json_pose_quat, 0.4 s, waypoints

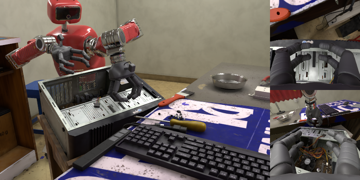R 585 411 866, 22 92 -31, 95 -27 -13, 70, tips 18 -43 146, 18 43 147, -18 43 147, -18 -43 147. L 646 665 759, 10 27 -96, 85 -52 -6, 18, tips 18 17 130, 18 -17 130, -18 -18 131, -18 17 131. Camera 1417 1043 1104, -86 -39 -33, -41 91 -2
{"right": {"position": [0.585, 0.411, 0.866], "rotation": [0.395, -0.667, -0.459, -0.434], "gripper": 0.070, "thumb": [0.018, -0.043, 0.146], "index": [0.018, 0.043, 0.147], "middle": [-0.018, 0.043, 0.147], "ring": [-0.018, -0.043, 0.147]}, "left": {"position": [0.646, 0.665, 0.759], "rotation": [0.093, -0.865, -0.482, -0.109], "gripper": 0.018, "thumb": [0.018, 0.017, 0.130], "index": [0.018, -0.017, 0.130], "middle": [-0.018, -0.018, 0.131], "ring": [-0.018, 0.017, 0.131]}}

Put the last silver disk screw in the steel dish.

{"right": {"position": [0.584, 0.411, 0.867], "gripper": 0.071, "thumb": [0.018, -0.044, 0.147]}, "left": {"position": [0.651, 0.659, 0.751], "rotation": [0.087, -0.867, -0.479, -0.108], "thumb": [0.018, 0.017, 0.131]}}
